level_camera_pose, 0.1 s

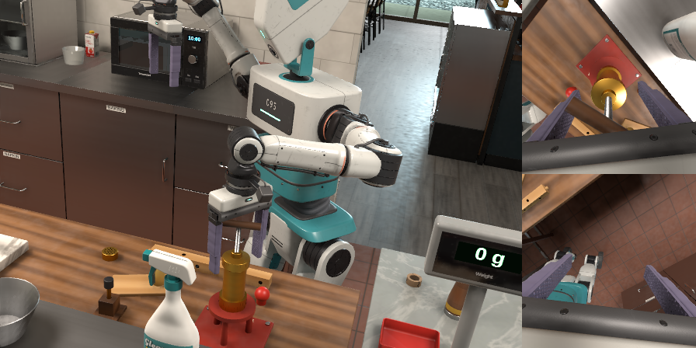R -242 481 1656, 0 100 0, -55 0 84, 128. L 9 681 1034, 0 100 1, -77 1 -63, 101. Camera 885, 4 42 91, 100 -9 0
R440620664500600500445500584128 L502670508500600501423501437101

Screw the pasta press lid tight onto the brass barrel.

L502670508500600501460501408101
